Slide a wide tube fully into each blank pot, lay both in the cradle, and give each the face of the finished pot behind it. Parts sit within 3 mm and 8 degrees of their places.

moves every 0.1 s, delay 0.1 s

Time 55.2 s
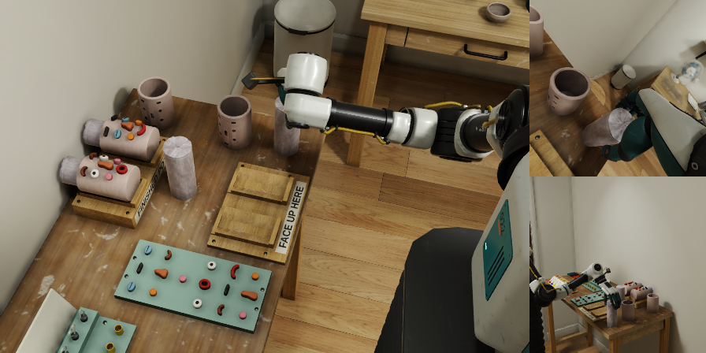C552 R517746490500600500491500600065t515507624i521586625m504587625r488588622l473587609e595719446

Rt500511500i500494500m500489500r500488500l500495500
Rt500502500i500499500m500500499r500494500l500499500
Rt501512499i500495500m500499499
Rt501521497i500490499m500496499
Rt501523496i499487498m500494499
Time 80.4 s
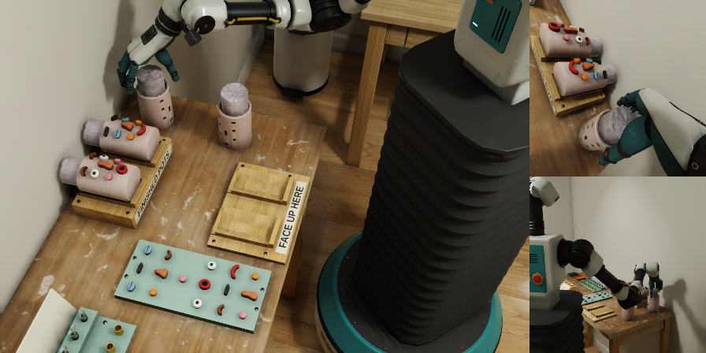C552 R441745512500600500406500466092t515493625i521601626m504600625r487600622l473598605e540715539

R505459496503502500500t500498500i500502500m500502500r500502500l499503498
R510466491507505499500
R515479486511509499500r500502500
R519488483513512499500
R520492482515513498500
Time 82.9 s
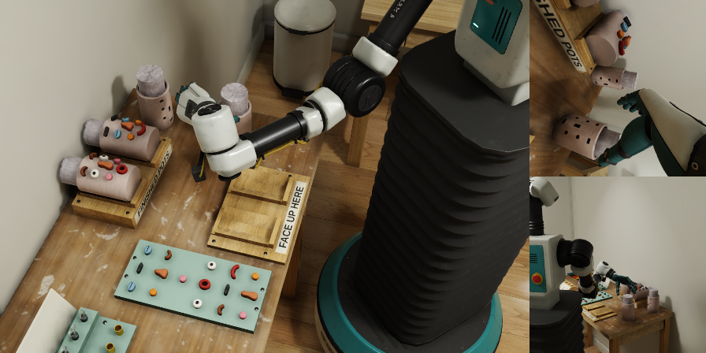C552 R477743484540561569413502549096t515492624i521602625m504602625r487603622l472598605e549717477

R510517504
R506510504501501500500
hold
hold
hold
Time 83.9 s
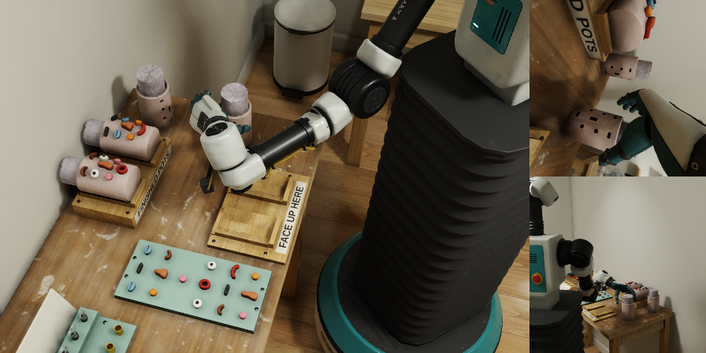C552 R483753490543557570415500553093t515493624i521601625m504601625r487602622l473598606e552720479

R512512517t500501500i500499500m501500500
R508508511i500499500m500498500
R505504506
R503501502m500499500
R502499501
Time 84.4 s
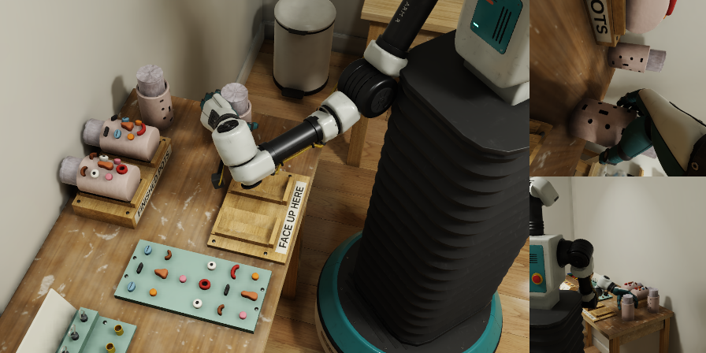C552 R487759496543557570415500553090t515495624i521599626m504599625r487600622l473596606e558726485

hold
Rt500507500i500495500m500494500r500494500l499494503
Rt500513500i500489500m500488500r500488500l499488503
Rt500512500i500490500m500488500r500488500l499493502
Rt500503500i500490500m500488500r500488500l500504499
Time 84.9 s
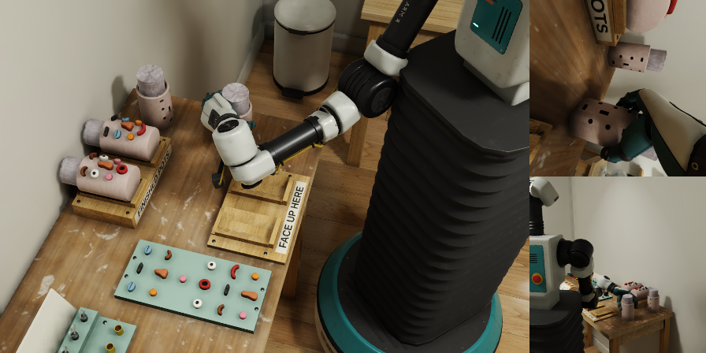C552 R487759497543557570415500553073t515502624i521591626m504591625r487591622l473586610e558726485

Rt500508501i500499500m500500499r500497500l500506498
Rt500524499i499493500m500498499r500498500l500504499
Rt502539495i499487500m500495499
Rt503540493i499482499m500490499r501495500l499500500
R501497500t503539493i500479499m500487499
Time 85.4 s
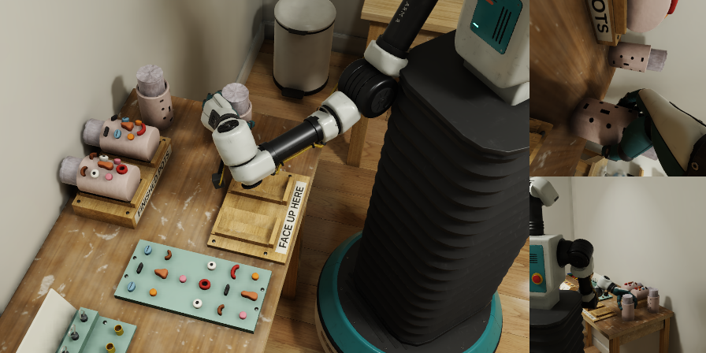C552 R487759496544557570415500553069t515505624i521590626m504590625r487588622l473590609e558726485

R501492500l500498501
R501487499499500500500t501538493
R499480496498498500500
R496477492495495499500l500501500
R492479486492491497500
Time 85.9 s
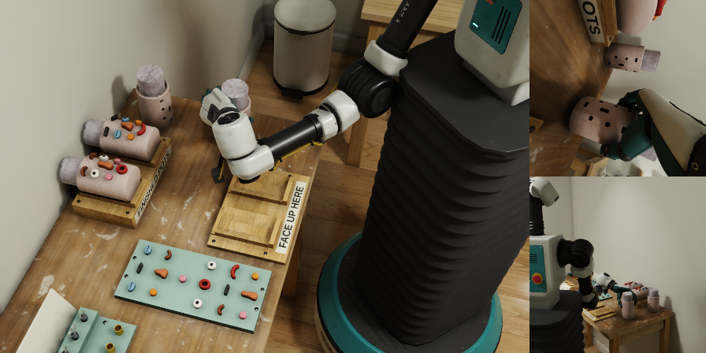C552 R487754496542559569414502551069t518506625i521590626m504589625r488587622l473587610e558726485

R488484481489488495500
R486487478487486495500t498538493
R486488479487486495500
R486488479487486496500
R487489480487486495500
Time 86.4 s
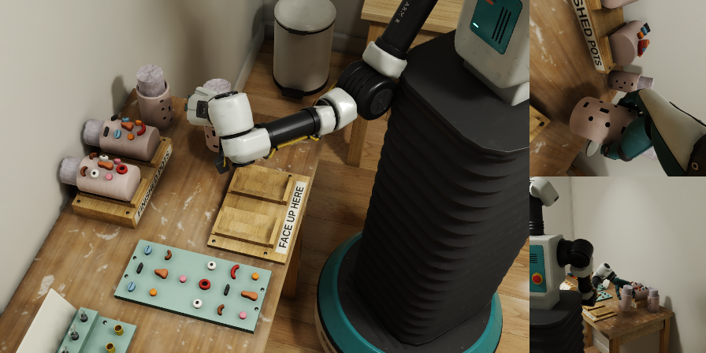C552 R479748486533569564406518528069t517506625i521590626m504590625r488587622l472588609e556724482

R487488479487486495500t497538493
R487488480487487495500
R489490480486486495500
R492491481486486496500
R497493481487487496500
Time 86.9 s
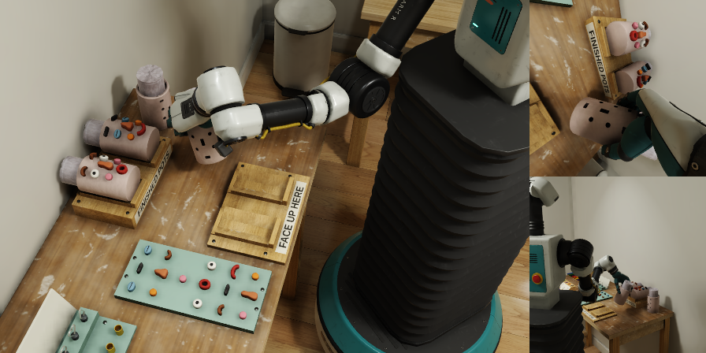C552 R472744475525581553405531497069t516506625i521590626m504590625r488588622l472589609e552720480

R501494480487487495500
R503495480487486495500
R502495481486486495500
R502496481486486495500
R502496481487486495500
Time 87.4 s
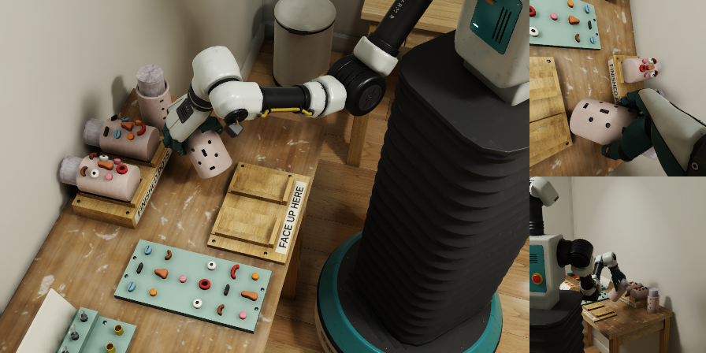C552 R471743464521590538412534466069t515506625i521590626m504590625r488588622l472589609e550719480

R502496481487487495500
R503496481487487495500
R506497481486486495500
R509499481486486495500
R513501481486486495500
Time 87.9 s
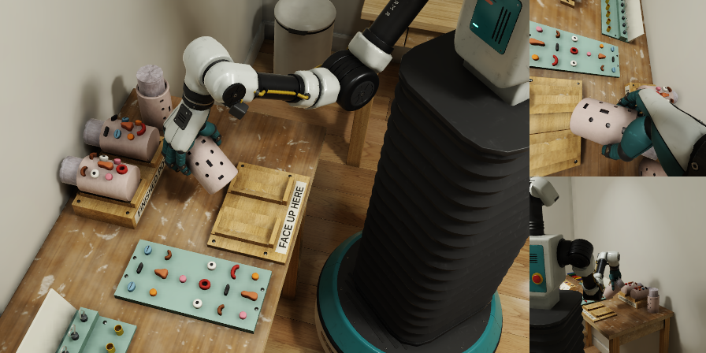C552 R473743453522595521428530438069t515506625i521590626m504590625r488588622l472589609e547719484

R516503482487487495500
R518503482487487494500
R518503482487486494500
R518504481486486495500
R518504481486486495500
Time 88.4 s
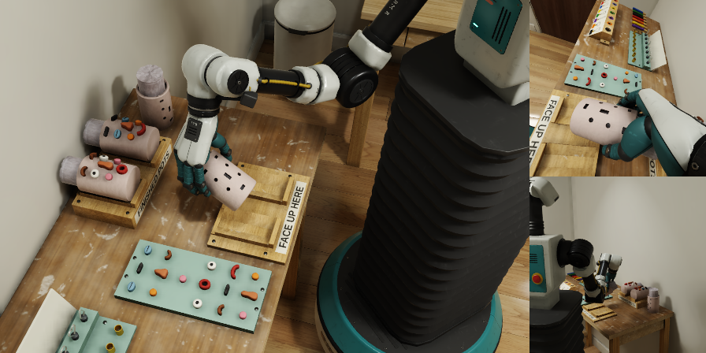C552 R481745443528596504449519416069t515506625i521590626m504590625r488588622l472589609e547721488

R518504482486486494500
R517505482487487494500
R514510485489490494500
R510515489491493493500
R504516495494496494500
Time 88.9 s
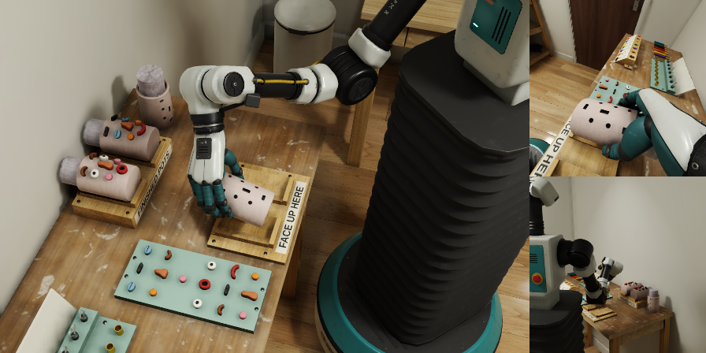C552 R489750434538592490470502404069t514506624i521590626m504590625r488588622l472589609e548722491

R501512499497499495500
R500505500
R501500500
hold
hold
R502502500499499498500t501539493m501487499r500494500l500499500
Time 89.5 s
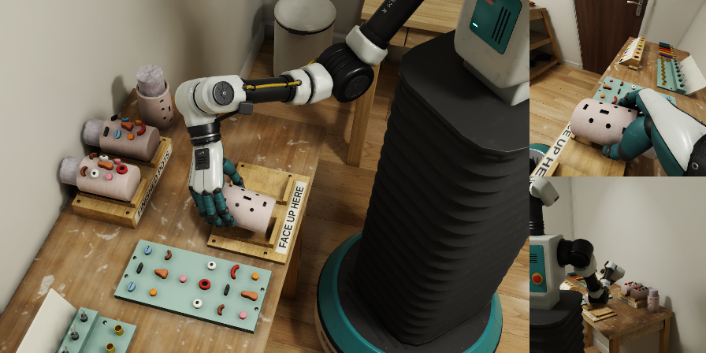C552 R489755433544589487472500404069t514506624i521589626m504590625r487588622l472589609e546722493

R502507500498499496500
R501511500497499494500
R501513500497499494500t502539493l500498500
R502511501498499496500
R502507500499499497500
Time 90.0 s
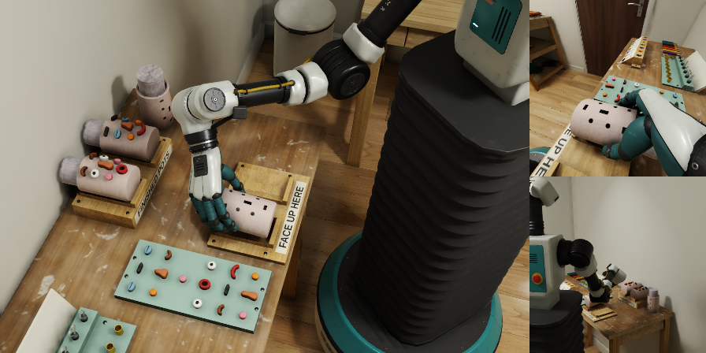C552 R490760433550585485474498403069t514506624i521590626m504590625r487588622l472587609e544720493

R501504499499500497500
R500503500499500496500
R500503501499500495500t503538493l500498500
R500503500499500495500t502529496i500484499m500490499r500496500l500499500
R500501500t500510500i500495500m500497500r500499500
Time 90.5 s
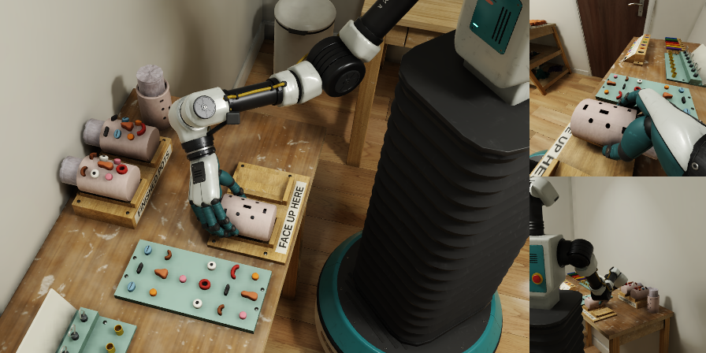C552 R490764433556581484475498403069t514506624i521590626m504590625r487588622l472586609e541718493

Rt500499500i500501500m500501500r500501500l500502500
Rt499497500i500503500m500503500r500504500l501502500
Rt500496500i500505500m500505500r500505500l500506499
Rt500491500i500510500m500509500r500509500l500511497
Rt501493500i500505500m500505500
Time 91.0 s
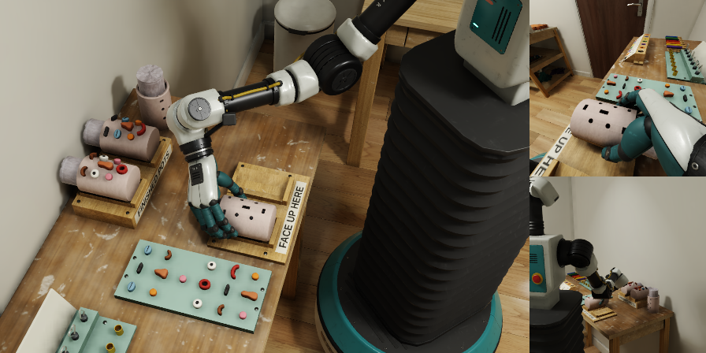C552 R490765433558580483475498403077t514501624i521593626m504593625r487591622l473589609e539717493

Rt501497500i499500500m500501500l500505498
R501498500t501501500i500497500
R498494501r501500500
R495489502t500499500i500502500m500502500r501502500l500502499
R493487502
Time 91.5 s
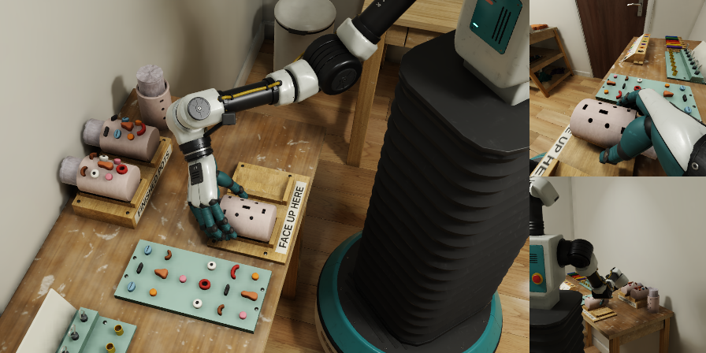C552 R489764433558580483475498403086t515496624i521597626m504597625r487598622l472598606e539716493

R492487502
R489482503
R486477504
R487479504
R492485502
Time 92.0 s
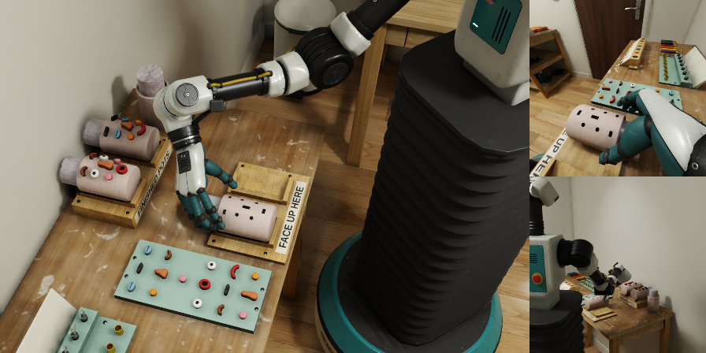C552 R483756435558580483475498403090t515494624i521599626m504599625r488600622l473598605e534712493

R497491501
hold
hold
hold
R502496499
R502490499e499489500
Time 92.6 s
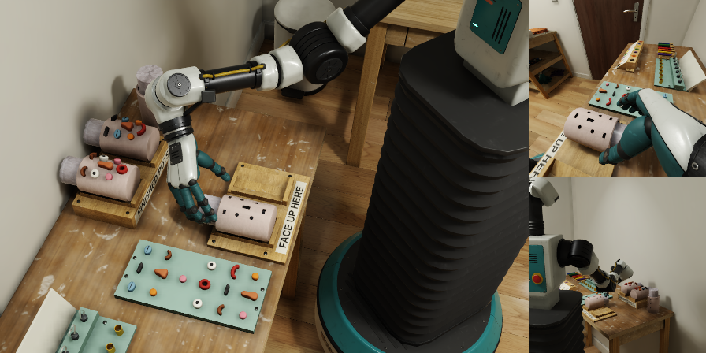C552 R481753436558580483475498403090t515494624i521599626m504599625r488600622l473598605e532709493

R502483499e499481500
R501479500e498476500
R502487500e499483500
hold
hold
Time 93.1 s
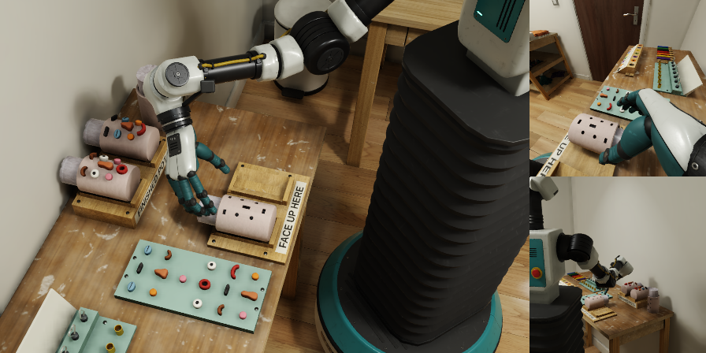C552 R481746436558580483475498403090t515494624i521599626m504599625r488600622l473598605e532702493

hold
hold
hold
R500498505501500503500t500497500i500503500m500503500r500503500l499503498
R499497511502501507500
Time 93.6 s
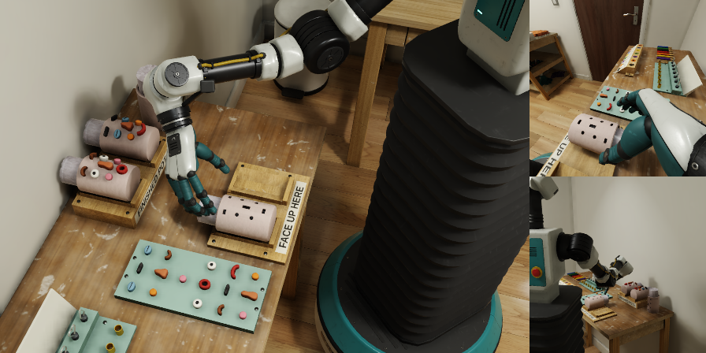C552 R481746436558580483475498403090t515494624i521599626m504599625r488600622l473598605e532702493

R497496518504501512500
R495496524506502516500
R494496528507502518500
R494496528507502518500
R494496528507501518500
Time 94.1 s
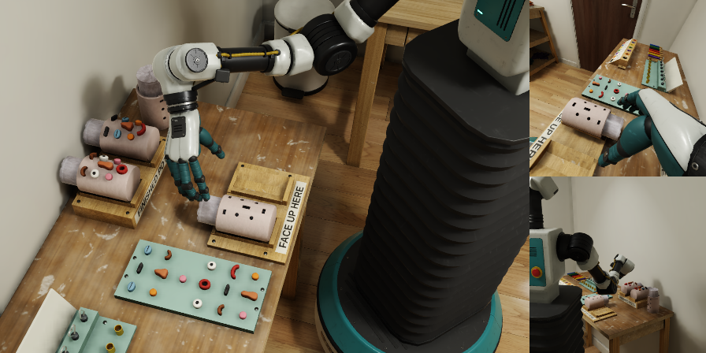C552 R477746446539592489472500404096t515491624i521602625m504602625r488603622l472598605e538710500

R494497528507501518500
R494497527507502518500
R494497527507502519500
R494497527507502519500
R494498528507501518500
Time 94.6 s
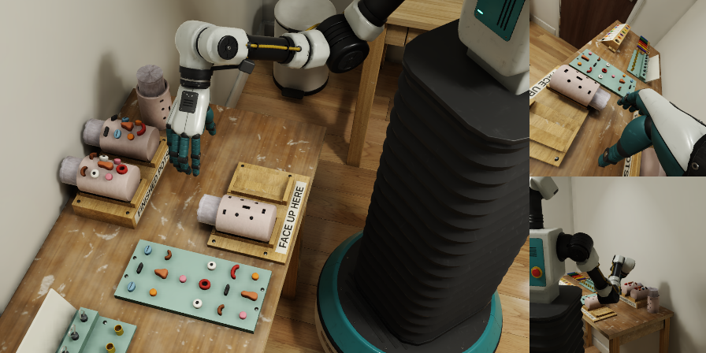C552 R472745461506600500468502405096t515491624i521602625m504602625r488603622l472598605e546718510

R494498528507501518500
R493498527507502518500
R494498527507502519500
R494498527507502519500
R494499527507501519500
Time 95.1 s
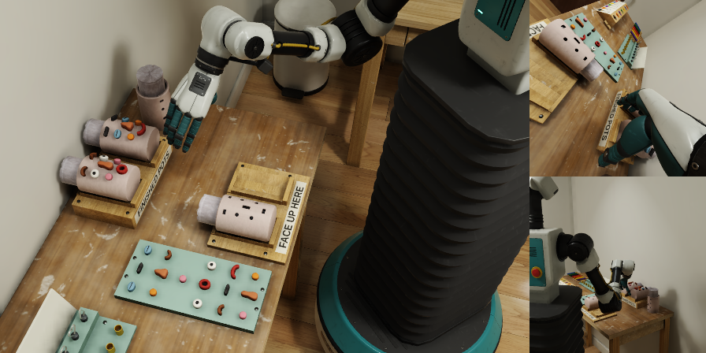C552 R467744477473595513464503407096t515491624i521602625m504602625r488603622l472598605e555723521

R493499528507502518500
R493499527507502518500
R493500528507502519500
R493500528507502519500
R492501527507502518500
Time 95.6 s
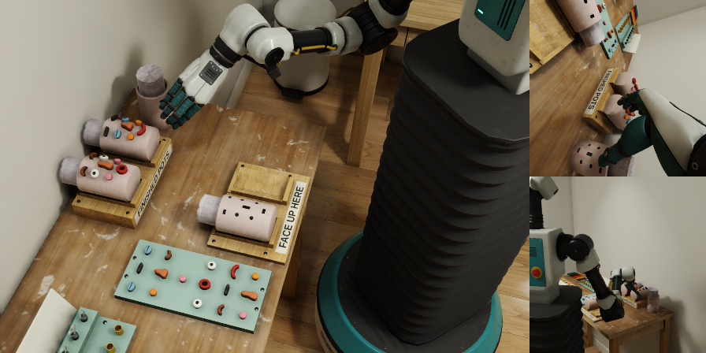C552 R462744492444579525461502408096t515491624i521602625m504602625r488603622l472598605e566725534

R491504525506501517500
R490509522505501514500
R490513516504501509500
R491513508502501505500
R495508503
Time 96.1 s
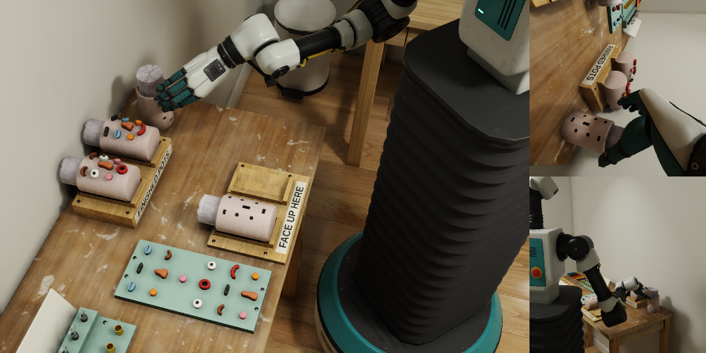C552 R456747505427559534458500409096t515491624i521602625m504602625r488603622l472598605e572724542

R499502500
hold
R501499499
R500499499t500501500r500499500
R496502501i500499500m500499500
R490505504500499500500
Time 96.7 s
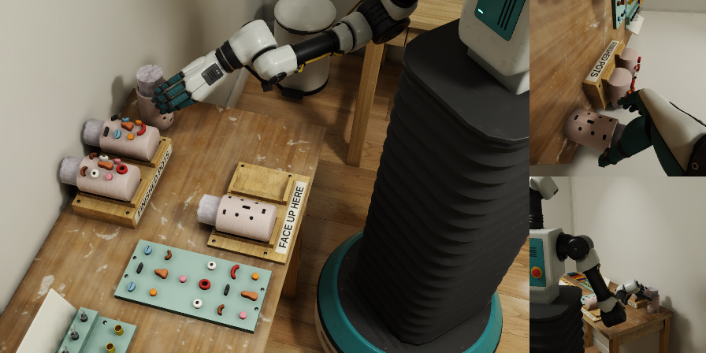C552 R454750506426557534458499409095t515492624i521602625m504602625r488603622l472598605e572724541

R483511507
R477514509500499500500t500502500r500498500l500501499
R477515509t500507501i500497501m500499500
R480513508t500501500i500499500m499500500
R487509505i500499500m500498500
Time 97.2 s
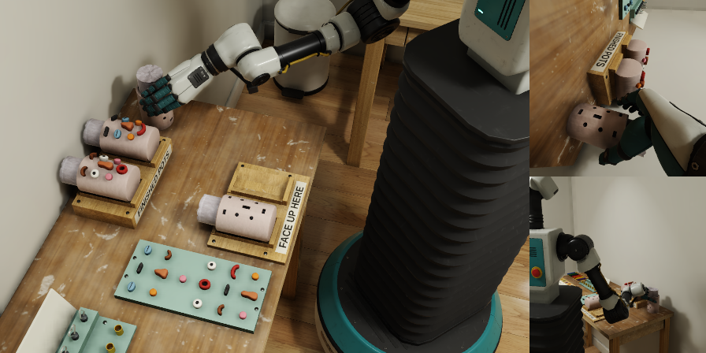C552 R445756510425558533459500409090t515495624i521600626m504601625r488600622l473597606e565723539

R493504503
hold
hold
Rl499502499
Rt500512500i500489500m500488500r500489500l499488503
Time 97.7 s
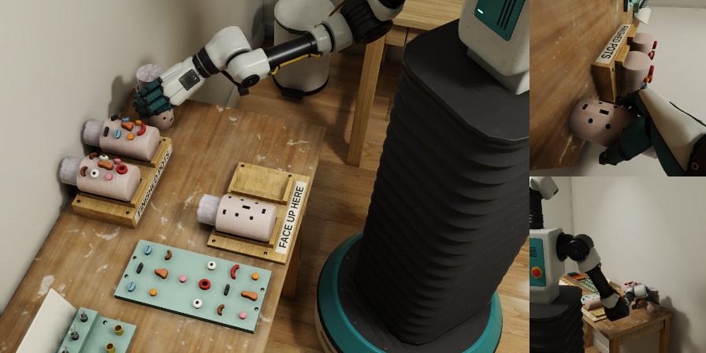C552 R441759512425558533459499409090t515494624i521599626m504599625r488600622l473596606e562722538

Rl499488503
Rt500511500i500491499m500488500r500489500l499499500
Rt500498500i500497500m500495500r500491500l500508498
Rt500509501m500499500r500496500l500506498
Rt501525499i500491500m500496499l500502499
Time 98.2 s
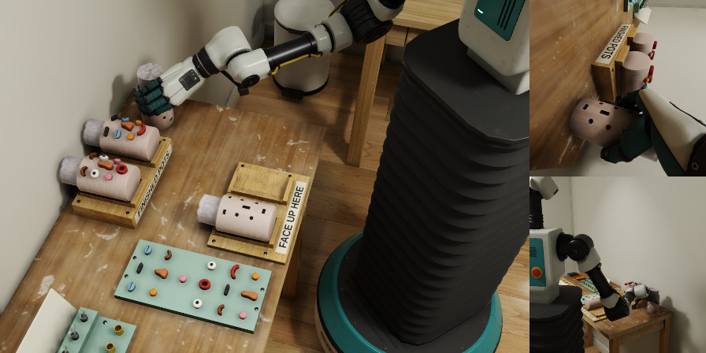C552 R441759512425558533459500409073t515500624i521589626m504588626r488585622l473590609e562722538

Rt502540495i500484500m500492499r500497499l500497501
Rt503540494i499481499m500489499l500496501
R500496499i499479499m500487499r500494500l500497501
R501491499m500486498l500499500
R503483498500500499500
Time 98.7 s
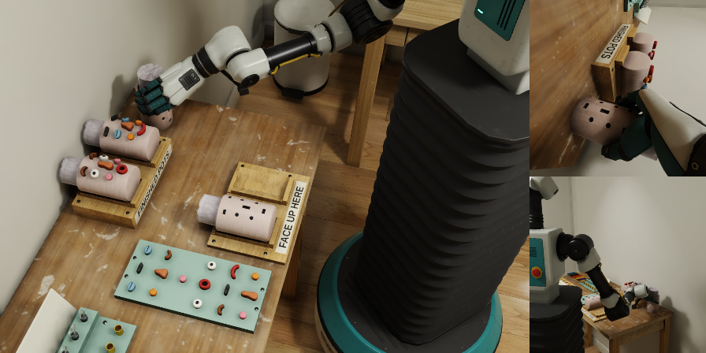C552 R441759512426558534459500409069t516505625i521590626m504589625r487587622l473586610e562722538

R506475494499499497500t499538493
R512471488497499492500
R520472481495499487500
R525473477494498484500
R527475475494498483500t497538493l500499500
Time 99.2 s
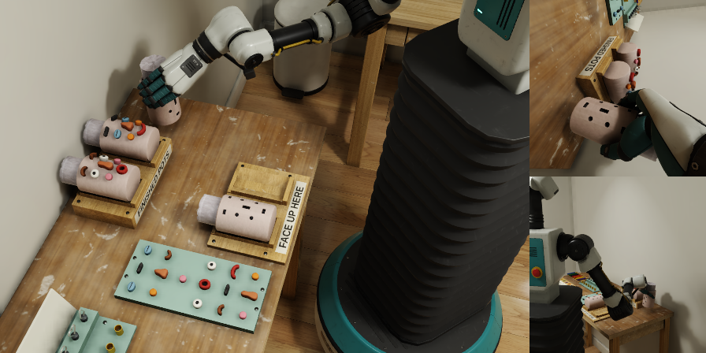C552 R447748506434569529460501408069t518505625i520589626m504589625r487586622l473587610e561720542

R527476475494498482500
R526478475493499482500
R526481475493499482500
R526487475493498481500
R527491474493498481500
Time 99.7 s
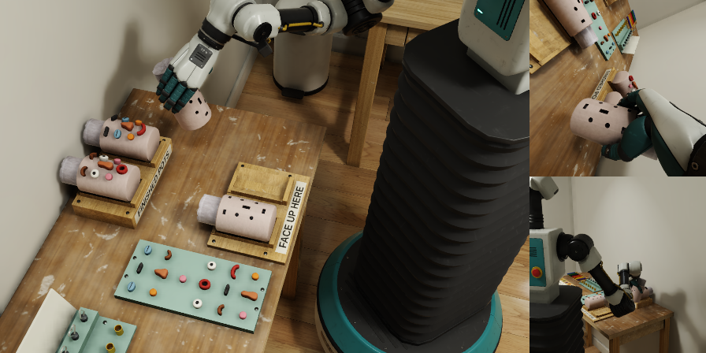C552 R462739493459589518464502407069t515505625i520589626m504589625r487586622l473586610e556718541

R526494474493498482500
R526496474493499482500
R526496474493499481500
R526499474493498481500
R526504475493498482500
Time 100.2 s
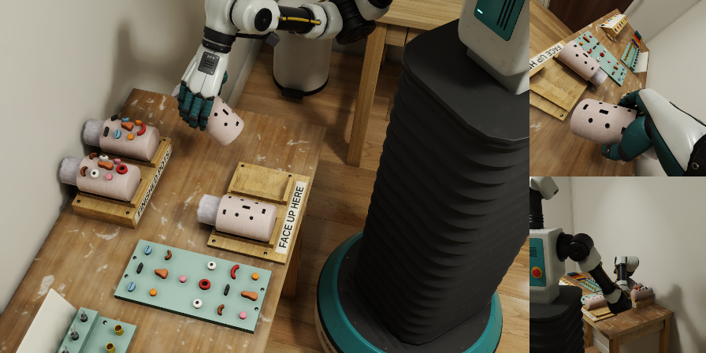C552 R476738479490599506468502405069t515505624i520589626m504589625r487586622l473586610e552719534

R526509476493499482500
R526513476494499482500
R526514475494498482500
R526515474493498482500
R522517478494499483500
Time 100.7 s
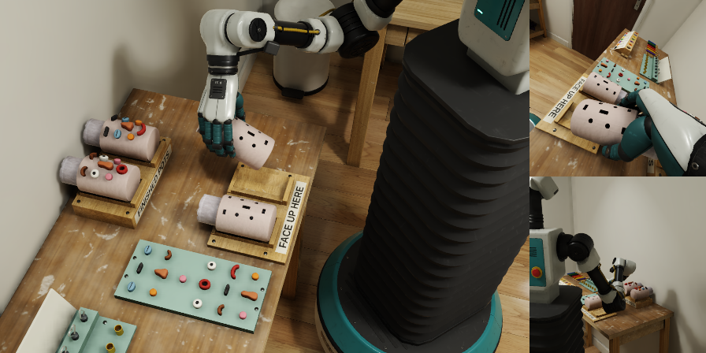C552 R491745466523597495471501404069t514505624i520589626m503589625r487586622l473586610e553721525

R516520484495499485500
R510520491496499488500
R504516496497500492500
R501509499498500496500
R501502500
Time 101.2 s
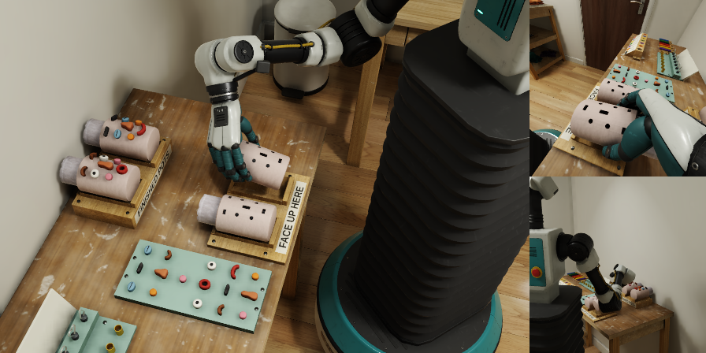C552 R497755460544589488473500404069t514505624i520589626m503589625r487586622l473586609e554722520

hold
hold
R501502500499500497500i501480499m501487499l499499500
R501507500498500494500
R501512499497499493500
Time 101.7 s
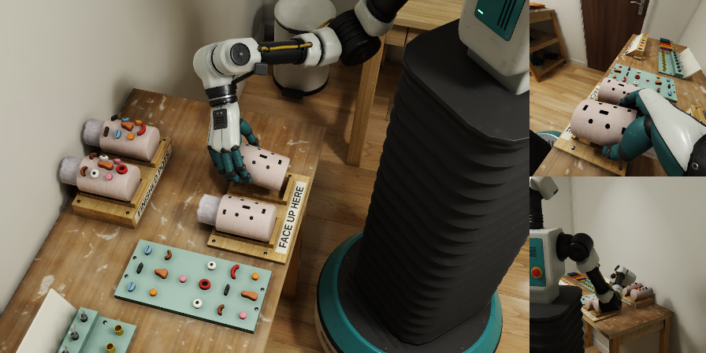C552 R497757460546588487473499404069t513505624i521589626m504589625r487586622l472585609e553722520

R501513499497499493500
R502511499498499494500
R501507500
R501504500499500497500
R501504500499500495500t503539493i499479498l500499500
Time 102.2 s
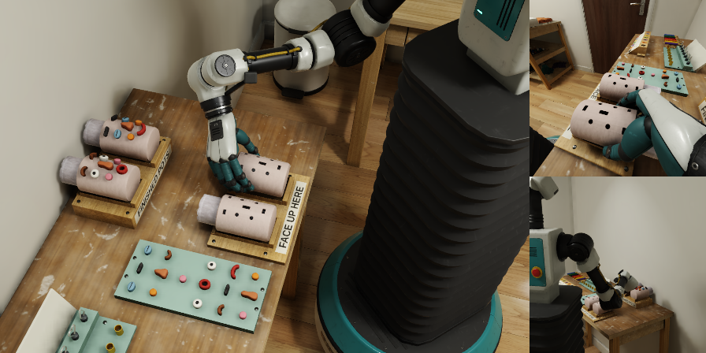C552 R498763460555582484474499403069t513505624i521589626m504589625r487587622l472585609e550720518

R500503500499500495500
R499503500499500496500t502530497i500485500m500490499r501496500
R500501500499500497500t501510500i500495500m500497500r500499500l500501500
Rt500499500i500501500m500501500r500501500
Rt499497500i500503500m500503500r500503500l500504500
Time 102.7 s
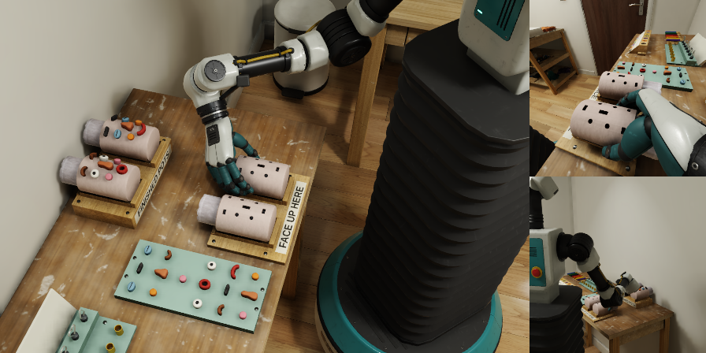C552 R497765460561577483474498403071t514504624i521590626m504590625r487587622l471585609e547719516

Rt499496500i500505500m500505500r500505500l500505500
Rt500491500i500510500m500509500r500510500l500511497
Rt501494500i500505500m500505500
Rt502498500l501509496
R501498500l501505498
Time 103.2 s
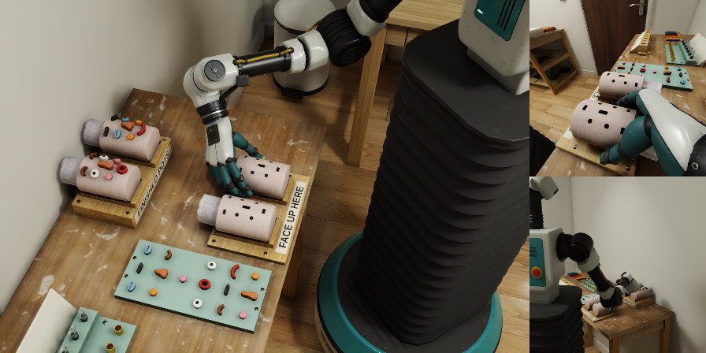C552 R497765460561577483474498403088t514495624i521598626m504598625r487597622l472595607e547718516

R497494501l500502499
R494490502t500499500i500502500m500502500r500502500l500501500
R492487502
R492487502
R488482503
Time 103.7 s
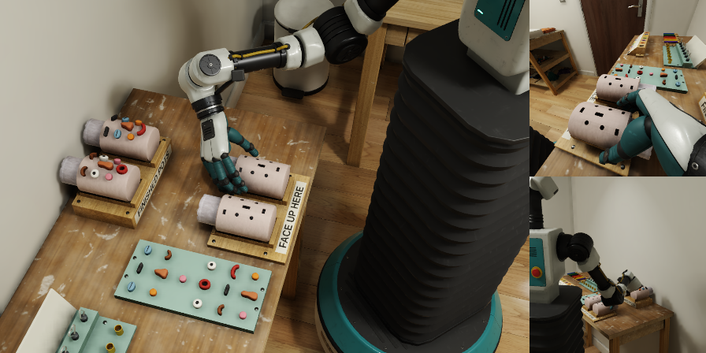C552 R494761461561577483474498403090t515495624i521599626m504599625r487600622l472598606e545717516

R485477504
R487479504
R492485503
R497492501
hold
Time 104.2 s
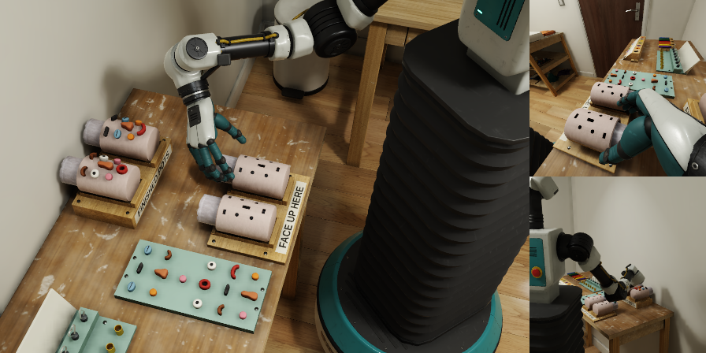C552 R488753463561577483474498403090t515495624i521599626m504600625r487600622l473598606e540713517

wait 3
R501499500
hold
R501499500
hold
hold
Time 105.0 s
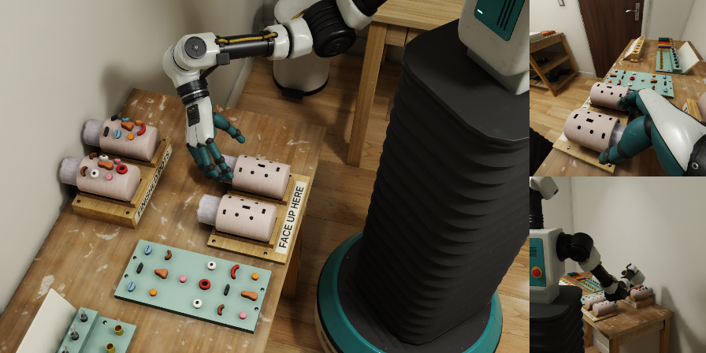C552 R488753463561577483474498403090t515495624i521599626m504600625r487600622l473598606e539713516

hold
R502493500
R502487500
R502479499
R502474499
R501477500
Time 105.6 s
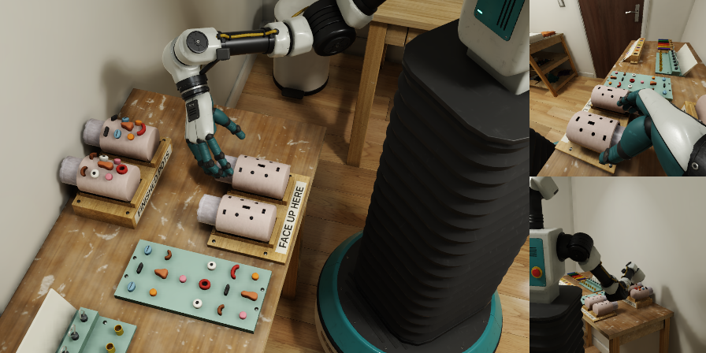C552 R488749463561577483474498403090t515495624i521599626m504600625r487600622l473598606e539712518

R501483500
hold
R501496499
hold
hold
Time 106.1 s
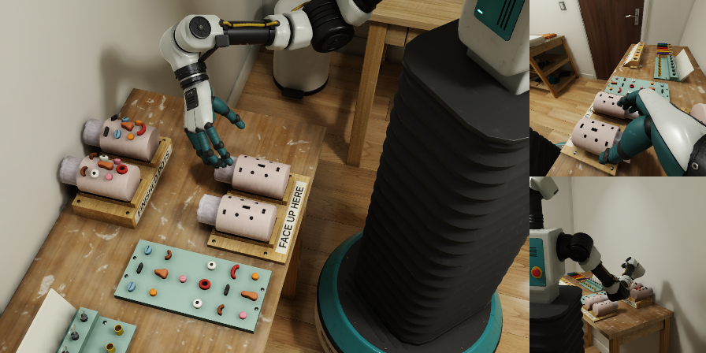C552 R488742463561577483474498403090t515495624i521599626m504600625r487600622l473598606e538712519

B500501501
R502498500 B501504509
B503512524
B506520541
B507528555
